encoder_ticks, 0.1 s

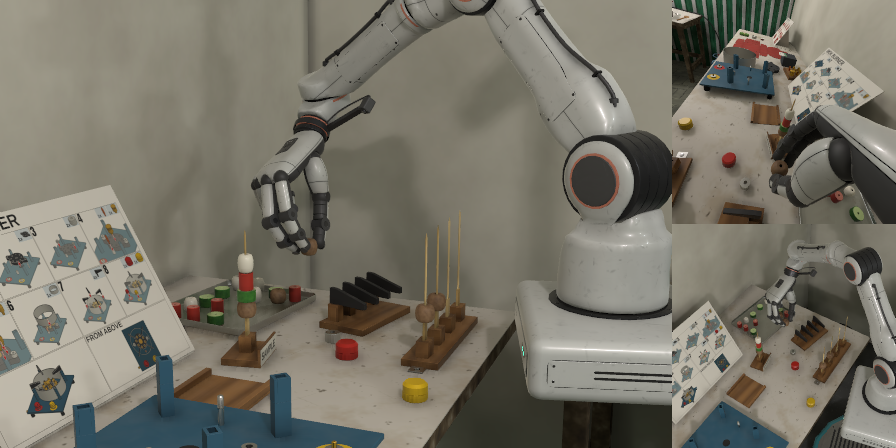R joints 41 35 87 -113 -97 110, 526 -223 163, -25 21 -95, 63 78 1, 20, tips 22 46 177, 34 87 178, 9 87 178, -14 58 87, -30 57 79. Torso joints 530. Base. Camera 278 1291 522, 13 -97 -21, -99 -13 0
2510,2450,3033,764,945,3301,20,22,46,177,34,87,178,9,87,178,-14,58,87,-30,57,79,530,0,0,2048

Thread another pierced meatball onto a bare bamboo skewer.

2533,2397,3072,767,863,3302,6,22,50,176,33,85,177,9,85,177,-14,59,87,-30,57,79,530,0,0,2048
